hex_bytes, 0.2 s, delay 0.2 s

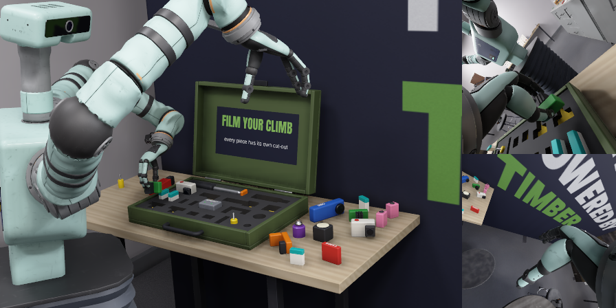R 54 254 1180, 0 100 0, 94 0 33, 81, tips 13 -10 103, 18 89 104, 3 90 105. L -278 670 1995, -3 97 -23, 45 21 87, 35, tips 14 -13 104, 18 -60 105, 3 -60 105. Base. Camera 780, -2 29 96, 100 6 0

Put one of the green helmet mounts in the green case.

8008008008008008000008008008008008008008008008007F782988880F81A86EBFA800800800800800800800800800800800800
